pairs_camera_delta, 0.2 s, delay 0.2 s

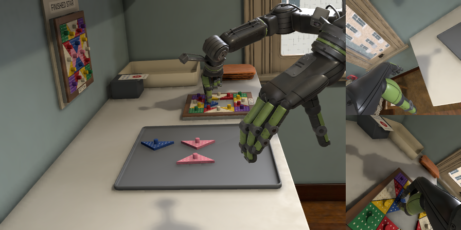R 126 -59 1424, 7 94 34, -7 -33 94, 2, tips 15 34 125, 16 56 126, 6 45 65, -10 42 58, -22 41 53. L 168 43 599, 8 94 33, 99 -11 8, 96, tips 15 12 123, 21 -106 124, 4 -106 125, -13 -107 122, -28 -104 102. Base. Camera 1223, -8 -94 -33

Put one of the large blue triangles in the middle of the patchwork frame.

R: position x=+0 y=+1 z=+0 rotation rx=+0.0 ry=+0.0 rz=-0.1 grip=+10 thumb thumb_x=+0 thumb_y=-8 thumb_z=+0 index index_x=-1 index_y=+9 index_z=+0 middle middle_x=+0 middle_y=+0 middle_z=+1 ring ring_x=+0 ring_y=-1 ring_z=+1 little little_x=+0 little_y=-1 little_z=+1 | L: position x=+0 y=+0 z=+0
